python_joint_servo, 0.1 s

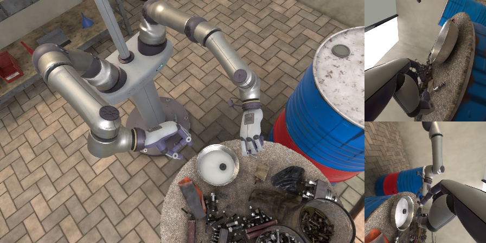R joints 5 29 66 38 58 -126, 634 -249 164, 65 13 -75, -1 99 16, 14, tips 17 26 137, 25 76 138, 6 36 98, -11 30 88. L joints -17 71 32 37 28 -97, 799 -64 36, 64 -17 -75, -24 88 -40, 8, tips 19 -28 114, 25 -69 114, 5 -36 98, -11 -31 88. Camera 841 -401 837, -36 29 -89, 75 66 -9
right.servo_j([0.093, 0.511, 1.152, 0.670, 1.017, -2.205])
right.gripper.move(0.014)
right.move_thumb(0.017, 0.026, 0.137)
right.move_index(0.025, 0.076, 0.138)
right.move_middle(0.006, 0.036, 0.098)
right.move_ring(-0.011, 0.030, 0.088)
left.servo_j([-0.305, 1.241, 0.558, 0.652, 0.485, -1.691])
left.gripper.move(0.008)
left.move_thumb(0.019, -0.028, 0.114)
left.move_index(0.025, -0.069, 0.114)
left.move_middle(0.005, -0.036, 0.098)
left.move_ring(-0.011, -0.031, 0.088)

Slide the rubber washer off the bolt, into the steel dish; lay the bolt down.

right.move_thumb(0.016, 0.026, 0.137)
right.move_index(0.024, 0.076, 0.138)
right.move_middle(0.005, 0.036, 0.098)
left.servo_j([-0.303, 1.101, 0.743, 0.710, 0.472, -1.732])
left.gripper.move(0.004)
left.move_thumb(0.017, -0.033, 0.113)
left.move_index(0.025, -0.070, 0.114)
left.move_ring(-0.011, -0.031, 0.087)
